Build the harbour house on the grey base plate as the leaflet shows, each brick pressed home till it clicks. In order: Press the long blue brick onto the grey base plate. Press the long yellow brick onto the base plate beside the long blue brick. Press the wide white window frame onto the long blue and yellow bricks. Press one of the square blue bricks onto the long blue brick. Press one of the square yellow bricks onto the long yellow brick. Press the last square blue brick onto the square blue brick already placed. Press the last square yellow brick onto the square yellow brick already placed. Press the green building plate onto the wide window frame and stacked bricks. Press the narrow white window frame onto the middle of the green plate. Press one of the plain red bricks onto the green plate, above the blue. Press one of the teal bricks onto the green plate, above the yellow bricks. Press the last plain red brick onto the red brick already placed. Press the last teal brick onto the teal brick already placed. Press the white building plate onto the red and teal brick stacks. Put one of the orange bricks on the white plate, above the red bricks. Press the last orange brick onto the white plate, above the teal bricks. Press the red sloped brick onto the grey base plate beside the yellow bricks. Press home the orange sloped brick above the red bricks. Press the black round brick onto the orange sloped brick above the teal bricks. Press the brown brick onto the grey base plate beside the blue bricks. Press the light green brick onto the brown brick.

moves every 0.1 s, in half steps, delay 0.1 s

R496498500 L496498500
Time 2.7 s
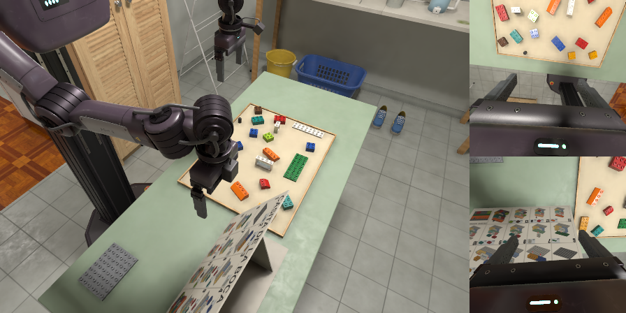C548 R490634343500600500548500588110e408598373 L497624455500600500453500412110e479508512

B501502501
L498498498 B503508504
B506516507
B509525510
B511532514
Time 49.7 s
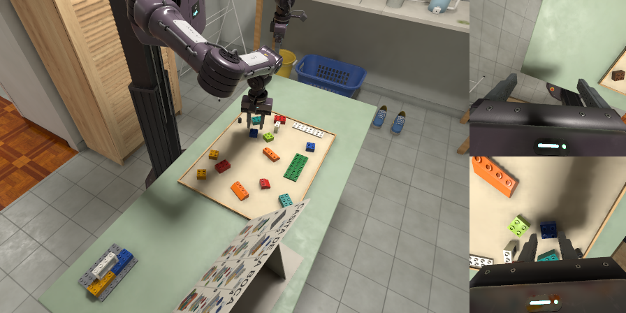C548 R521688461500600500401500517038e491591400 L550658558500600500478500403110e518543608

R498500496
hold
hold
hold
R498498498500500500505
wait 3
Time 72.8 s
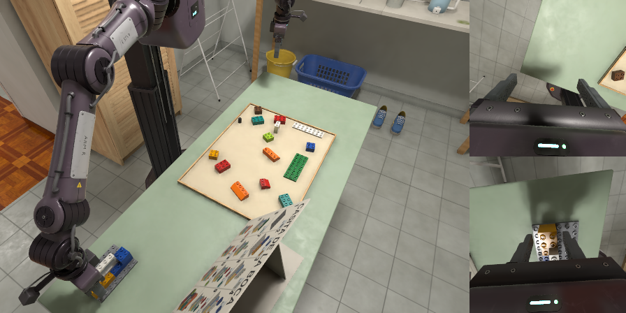C548 R412692312500600500415500553054e424578380 L550658557500600500478500403110e519543608

hold
R498490502
R500470504
R507452510
R518436521
R528428532
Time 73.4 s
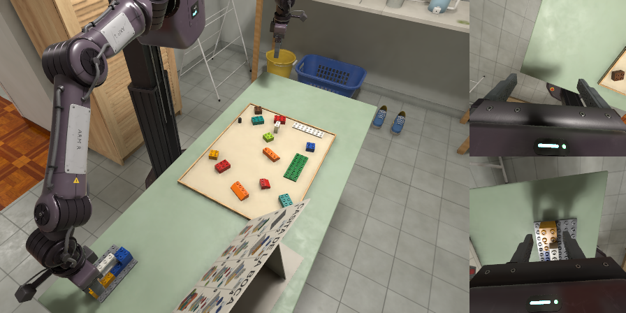C548 R413686312500600499415500553054e419575381 L550658557500600500478500403110e519543608

R552434550
R575448565502498500500
R587464572502496500500
R592482576502496500500
R594494577502494500500
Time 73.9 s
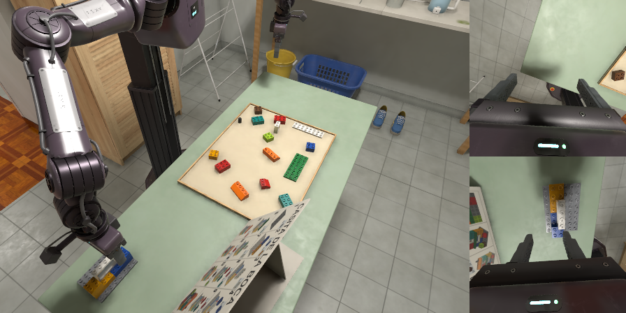C548 R432670328500600500414500551054e403564388 L550658557500600500478500403110e519543607

R592500578500494500500
R592504578500494500500
R592506578502494500500
R592506578502494500500
R592504578500492498500
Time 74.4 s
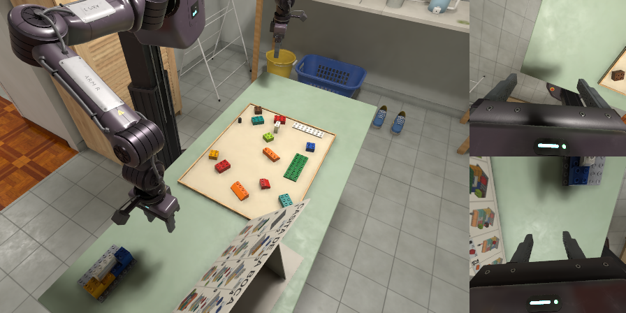C548 R458671349499600500411499546054e407566386 L550658557500600500478500403110e519543607

R594504577500492498500
R592504578500494500500
R592504578500494500500
R592506578500494500500
R594506575502494500500
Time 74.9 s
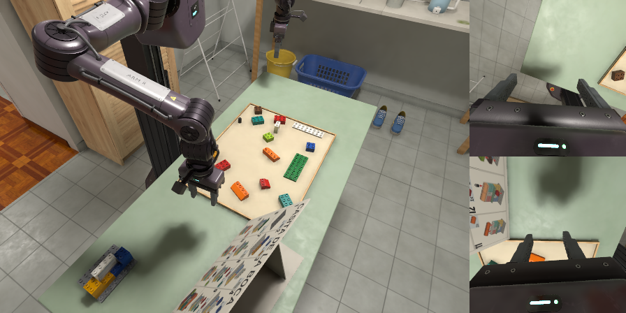C548 R482672368500600500409500541054e417570382 L550658557500600500478500403110e519543607

R592504576502492500500
R592504578500492500500
R592504578500494498500e598524495
R592504576500494498500e600518503
R594502573498494500500e607524512
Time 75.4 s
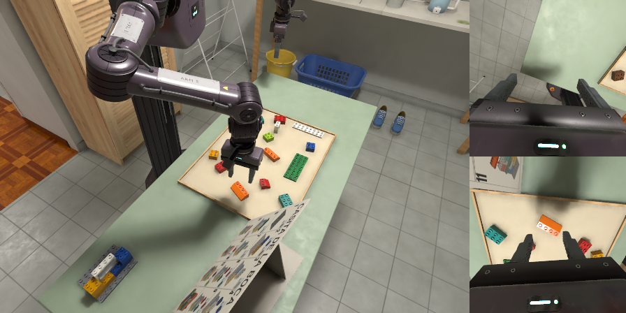C548 R511674391500600500406500534054e446579378 L550658557500600500478500403110e518543608

R590506578500494500500e610526522
R592506578500494500500
R590504576500492500500
R592504578500492498500e604512549
R592504576500494498500e605506559
